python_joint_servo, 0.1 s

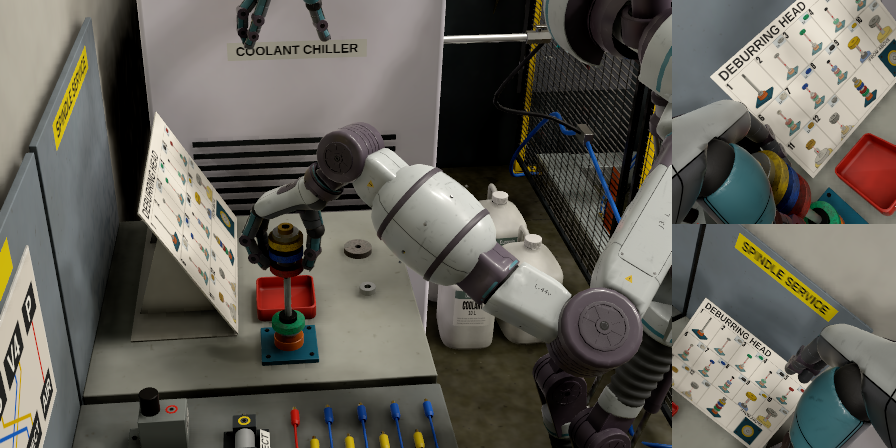R joints -9 138 28 117 94 -45 61, 651 -240 455, 0 0 -100, 100 0 0, 119, tips 21 -14 152, 30 130 154, 6 130 155. L joints 60 33 -39 106 46 -83 18, 725 97 188, 0 -1 -100, -88 48 0, 50, tips 22 -21 153, 30 -91 154, 6 -91 155. Torso joints 537. Camera 960 1407 1033, -21 -84 -51, -97 24 0
right.servo_j([-0.153, 2.412, 0.490, 2.048, 1.647, -0.781, 1.068])
right.gripper.move(0.119)
right.move_thumb(0.021, -0.014, 0.152)
right.move_index(0.030, 0.130, 0.154)
right.move_middle(0.006, 0.130, 0.155)
left.servo_j([1.041, 0.570, -0.681, 1.855, 0.798, -1.443, 0.309])
left.gripper.move(0.050)
left.move_thumb(0.022, -0.021, 0.153)
left.move_index(0.030, -0.091, 0.154)
left.move_middle(0.006, -0.091, 0.155)
torso.move(0.537)

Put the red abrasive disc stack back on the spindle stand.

right.servo_j([-0.153, 2.411, 0.489, 2.048, 1.647, -0.781, 1.068])
left.servo_j([1.035, 0.570, -0.683, 1.852, 0.794, -1.435, 0.307])
left.gripper.move(0.035)
left.move_thumb(0.023, -0.038, 0.151)
left.move_index(0.030, -0.081, 0.152)
left.move_middle(0.006, -0.085, 0.153)
